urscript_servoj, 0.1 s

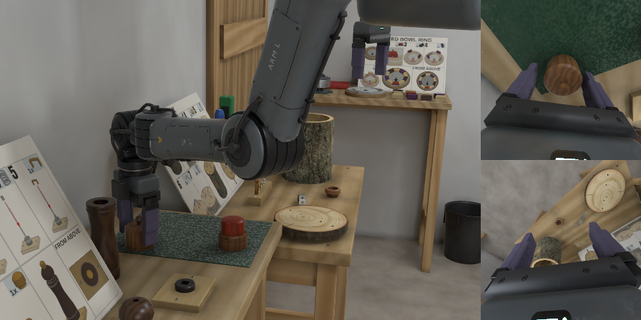R joints -39 117 20 111 -62 11 128, 408 -448 301, 0 0 -100, 0 100 0, 94. L joints 15 -2 -6 73 -1 -88 92, 512 194 28, -1 0 -100, -100 9 1, 78. Torso joints 761. Base. Camera -390 854 487, 66 -70 -27, -72 -69 1
servoj([-0.6856, 2.0394, 0.3530, 1.9384, -1.0856, 0.1994, 2.2277]) # right
rq_move(0) # right
servoj([0.2560, -0.0286, -0.1024, 1.2734, -0.0098, -1.5379, 1.5995]) # left
rq_move(45) # left
set_torso([0.761])
set_base([0.000, 0.000, 0.0000])

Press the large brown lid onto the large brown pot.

servoj([0.2562, -0.0289, -0.1026, 1.2605, -0.0084, -1.5228, 1.5987]) # left
set_base([0.000, 0.000, 0.0001])
